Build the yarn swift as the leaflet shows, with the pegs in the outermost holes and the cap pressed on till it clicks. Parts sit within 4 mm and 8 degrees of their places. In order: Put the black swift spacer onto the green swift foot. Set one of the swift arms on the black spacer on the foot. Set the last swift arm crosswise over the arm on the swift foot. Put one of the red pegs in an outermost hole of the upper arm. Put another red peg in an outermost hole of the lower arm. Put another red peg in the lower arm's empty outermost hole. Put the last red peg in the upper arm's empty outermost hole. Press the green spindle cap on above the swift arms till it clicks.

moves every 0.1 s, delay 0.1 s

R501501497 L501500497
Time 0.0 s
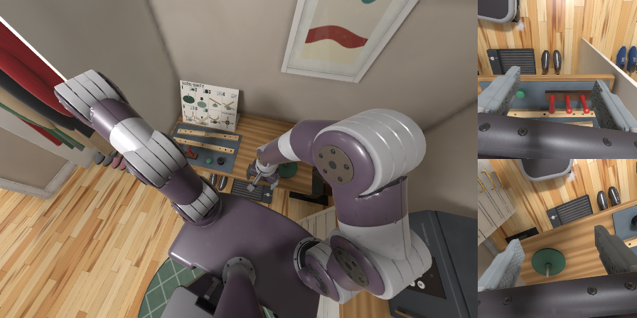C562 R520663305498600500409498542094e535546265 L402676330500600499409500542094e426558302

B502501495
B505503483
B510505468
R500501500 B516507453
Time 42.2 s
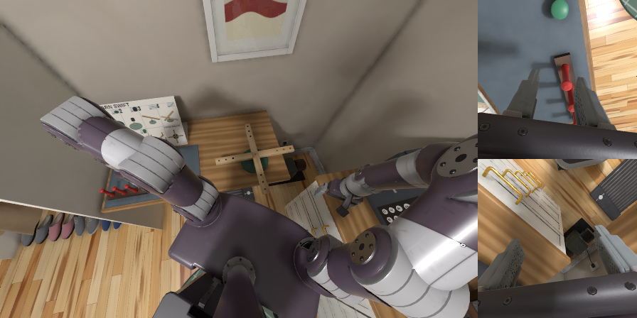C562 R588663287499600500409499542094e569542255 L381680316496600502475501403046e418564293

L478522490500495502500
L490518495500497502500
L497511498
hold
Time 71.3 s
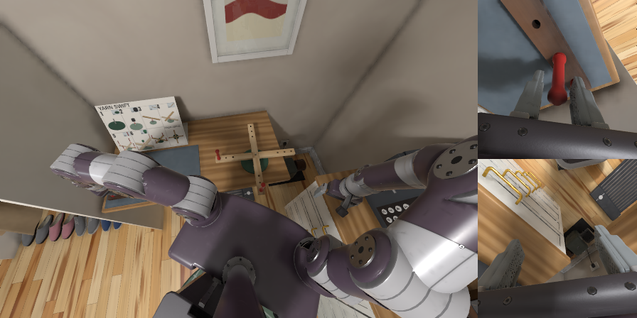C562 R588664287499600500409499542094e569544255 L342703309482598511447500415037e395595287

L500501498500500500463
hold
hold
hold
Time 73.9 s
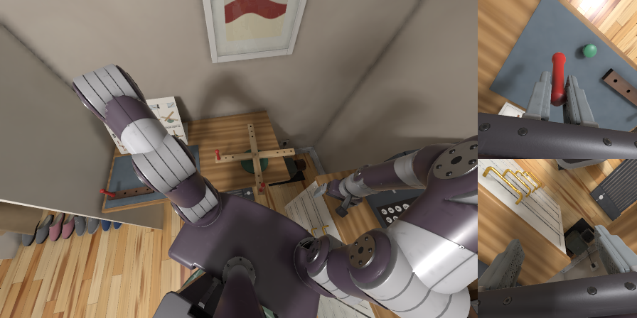C562 R588664287499600500409499542094e569543255 L420672332504600493419499442021e438554303

L557496511497509496500
L556496511498509497500
L556496511498509497500
L556497512499509497500
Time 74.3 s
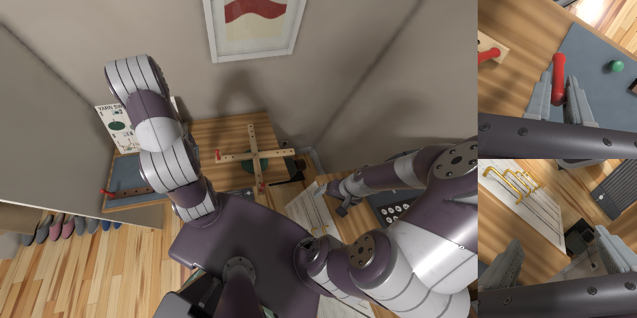C562 R588664287499600500409499542094e569543255 L444670338506599486412499453021e450552308

L556498512501509498500
L556498512502509499500
L556498512503509499500
L556498512503509499500
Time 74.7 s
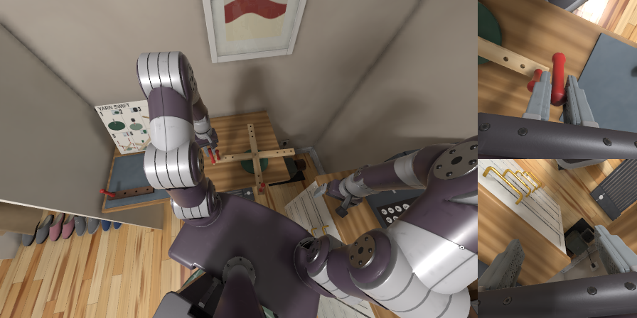C562 R588664287499600500409499542094e568543255 L467669343504599485406499465021e464551310

L557499513505508500500
L557499513506508500500
L556500512506509500500
L556500512506509500500
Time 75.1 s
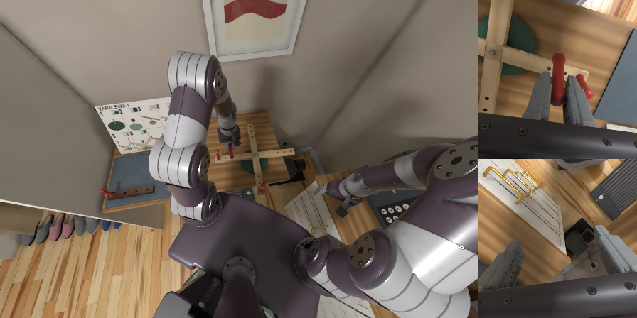C562 R588664287499600500409499542094e568543255 L491668349501600491403499478021e477552311

L557501512507508499500
L557501512508508499500
L557502511508508499500
L557502511508508500500
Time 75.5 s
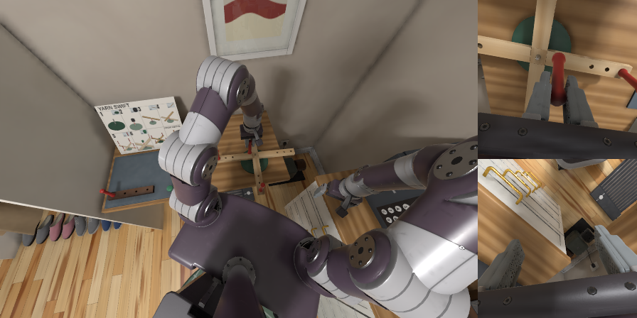C562 R588664287499600500409499542094e568543254 L514669355499600500401499490021e489555311

L557503511508508499500
L556504511508507499500
L557505510507507499500
L557507509506507499500
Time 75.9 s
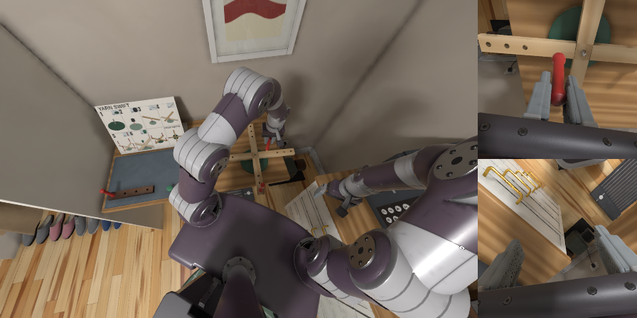C562 R588664287499600500409499542094e568543254 L538670361499599511400499501021e502562311

L555509509505507499500
L553512508504506499500
L546516506503504498500
L536519504503502498500
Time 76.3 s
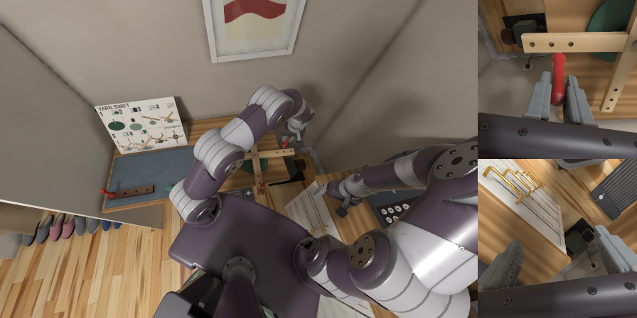C562 R588664287499600500409499542094e568543254 L559673365500599517400499510021e516574313

L521519502
L508517499
L501511498
hold
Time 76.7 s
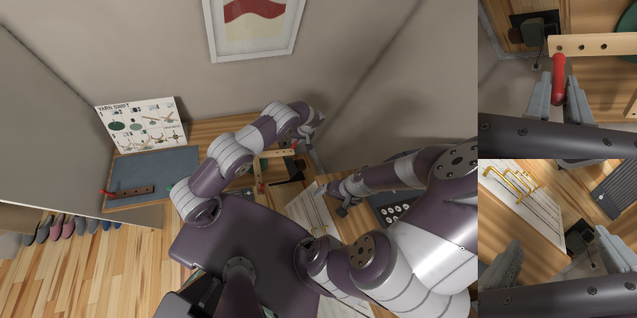C562 R587664287499600500409499542094e567543254 L573681367502598519401500512021e522586314

hold
hold
L496504497501500500500
L495509496
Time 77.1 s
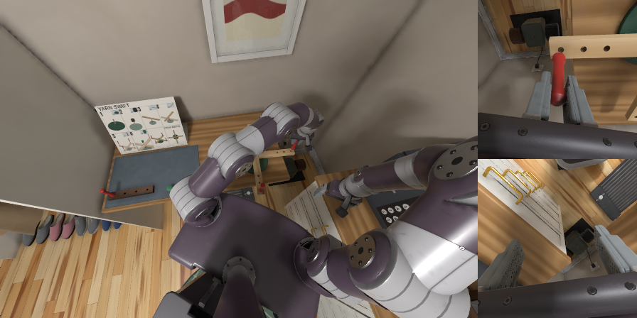C562 R587664287499600500409499542094e568543254 L573682367503598520401500512021e523587314

L495511496
L496509497501500500500
L497506498
L499504498
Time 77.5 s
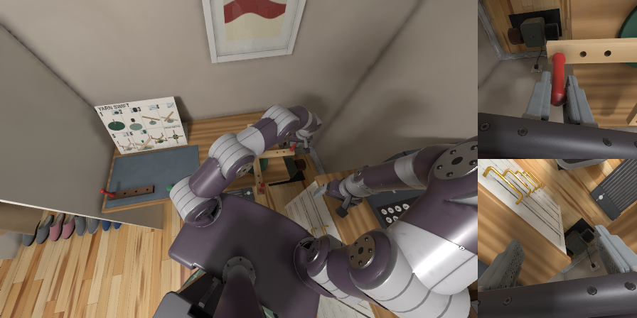C562 R587664287499600500409499542094e568543254 L572687366502598520401500513021e523588314

L498504498
L497505498
L496505498
L497505498
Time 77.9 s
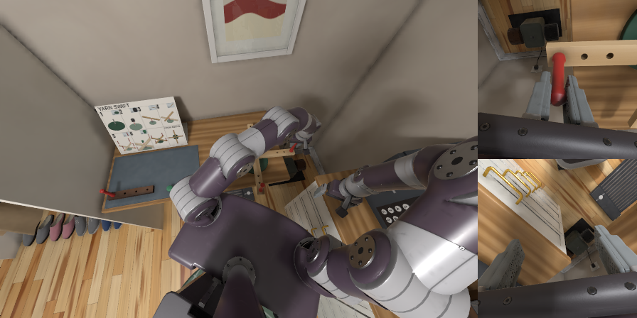C562 R587664287499600500409499542094e568543254 L573689367502598520401500513021e524590315

L497503498
hold
hold
L497500497501499500523
hold
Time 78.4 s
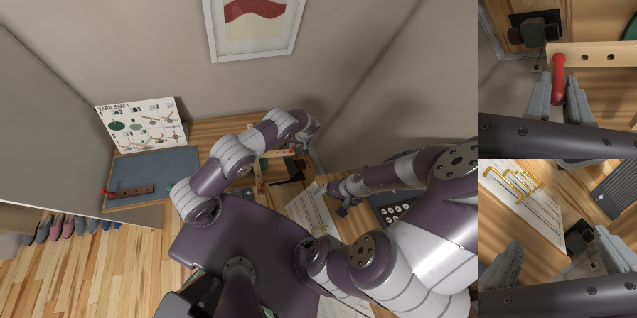C562 R587664287499600500409499542094e568543254 L573690367502598520401500513021e524591315

L497500498500500500500
hold
L496499498
hold
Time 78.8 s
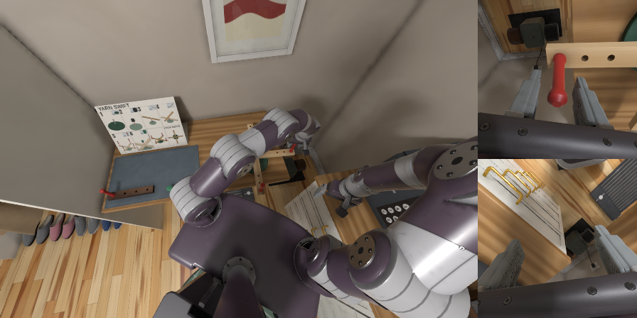C562 R587664287499600500409498542094e568543254 L573690367502598521401500512044e524591315

hold
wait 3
L496500499
hold
hold
